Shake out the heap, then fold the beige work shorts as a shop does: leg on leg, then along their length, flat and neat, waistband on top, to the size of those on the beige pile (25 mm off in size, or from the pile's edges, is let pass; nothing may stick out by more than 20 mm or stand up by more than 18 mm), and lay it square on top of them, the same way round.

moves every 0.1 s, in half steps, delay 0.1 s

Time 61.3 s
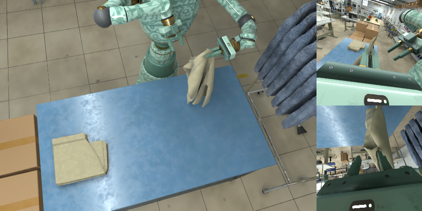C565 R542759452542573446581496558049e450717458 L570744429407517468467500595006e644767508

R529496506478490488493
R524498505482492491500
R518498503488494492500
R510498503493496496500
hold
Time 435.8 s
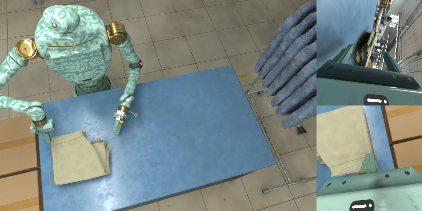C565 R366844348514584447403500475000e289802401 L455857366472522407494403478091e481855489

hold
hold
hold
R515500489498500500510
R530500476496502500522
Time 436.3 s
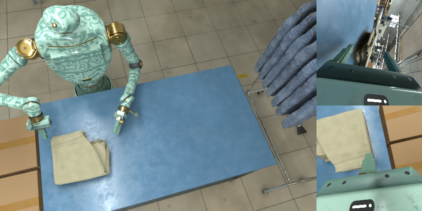C565 R364838349514584447403500475000e288799401 L455857366472522407494403478091e481855489

R542502467496502498500
R547502463496500498515
R553504458494500498500
R557504456492502499516
R561506454492502499500
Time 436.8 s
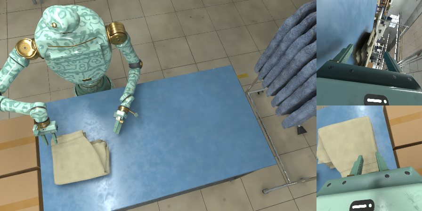C565 R375839341514582444403500476037e299803394 L455857366472522407494403478091e481855489

R565508453492500499511
R569510453492500499500
R575512453494500496511
R577512452494500496500
R579514452494500498509
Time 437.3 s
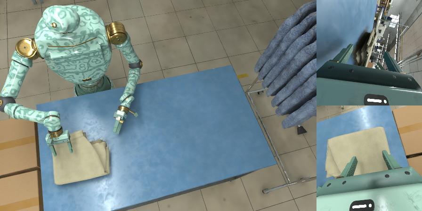C565 R393841328514579440403500477075e317808387 L455857366472523407494403478091e481855488

R575518455494500498500
R571520457494500498509
R563520457494500498500
R553522460494498498503
R542528465
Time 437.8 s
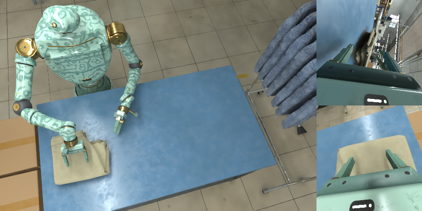C565 R412847316515576437403500477093e338809383 L455857366472523407494403478091e481855489

R532532472496500498500
R522536476
R517538481
R509532489
R502524498
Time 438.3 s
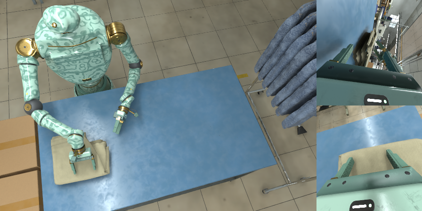C565 R420856308515574435403500477096e351810385 L455857366472523407494403478091e481855489

R498516500
R498510500
hold
hold
hold
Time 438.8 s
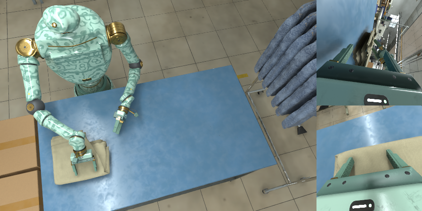C565 R420860308516574435403500477096e352812385 L455857366472522407494403478091e481855489

R498500500
R496500500
R494500498
R490500499
R490500499
R490500499
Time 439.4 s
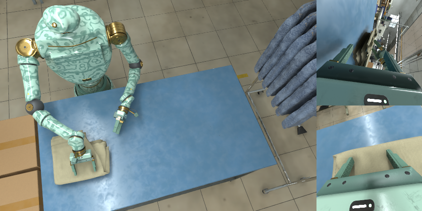C565 R419860308516574435403500477096e351812385 L455857366472522407494403478091e481855489

R492500499
R492500499
R494500498
hold
R496500500
